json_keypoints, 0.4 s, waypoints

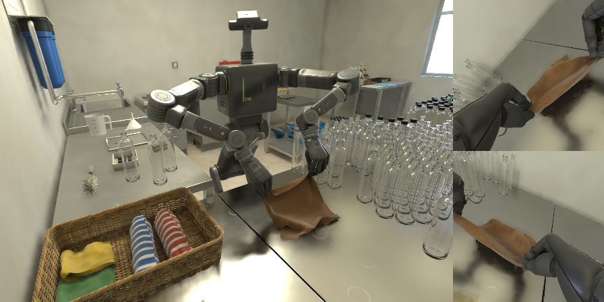R 451 -182 115, -7 31 -95, 100 7 -5, 0, tips 15 44 125, 22 52 126, 2 48 126, -12 47 121, -28 49 110. L 458 32 134, -5 1 -100, -98 21 5, 0, tips 16 -45 124, 22 -53 126, 7 -49 126, -13 -47 121, -28 -49 110. Base. Camera 1111 -640 604, -84 38 -38, 43 90 -4
{"right": {"points": [459.1, -219.2, 228.8, 441.2, -182.9, 115.4, 461.1, -181.5, 114.4], "thumb": [14.8, 43.9, 125.2], "index": [22.0, 52.4, 126.3], "middle": [2.0, 47.8, 125.8], "ring": [-12.4, 46.9, 121.4], "little": [-27.7, 49.2, 109.6]}, "left": {"points": [463.6, 30.4, 253.7, 448.0, 33.8, 134.3, 467.5, 29.6, 133.3], "thumb": [16.1, -44.9, 124.0], "index": [22.0, -52.7, 126.4], "middle": [7.2, -48.6, 126.4], "ring": [-12.9, -46.8, 121.2], "little": [-27.8, -49.3, 109.6]}, "base": [0.0, 0.0, 0.000]}

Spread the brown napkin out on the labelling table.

{"right": {"points": [421.3, -216.0, 208.5, 398.1, -180.3, 95.8, 418.2, -178.9, 93.9], "thumb": [19.3, 77.9, 108.9], "index": [18.7, 30.1, 115.9], "middle": [4.7, 38.6, 120.8], "ring": [-12.4, 46.7, 121.4], "little": [-27.7, 49.7, 109.6]}, "left": {"points": [427.2, 33.2, 233.2, 405.8, 38.2, 114.8, 425.3, 34.1, 112.8], "thumb": [18.7, -73.0, 108.7], "index": [19.3, -31.2, 116.7], "middle": [4.7, -39.3, 120.6], "ring": [-12.9, -47.1, 121.6], "little": [-27.7, -49.3, 109.6]}, "base": [0.3, 0.1, 0.000]}
